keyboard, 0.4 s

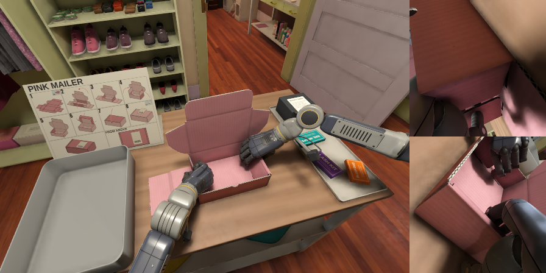R 151 563 398, -13 98 18, -96 -7 -27, 41, tips 15 20 124, 21 76 125, 4 76 125, -12 75 121, -27 77 109. L -61 547 353, -34 46 82, -93 -7 -35, 0, tips 15 -36 107, 20 -50 108, 6 -46 63, -10 -43 56, -22 -42 51. Base. Camera 584, -4 73 68, 100 5 0

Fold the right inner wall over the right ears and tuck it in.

R> f1 w1 i1 x4 thumb -1 4 0 index 0 2 0 ring 0 -4 0 little 0 -5 0
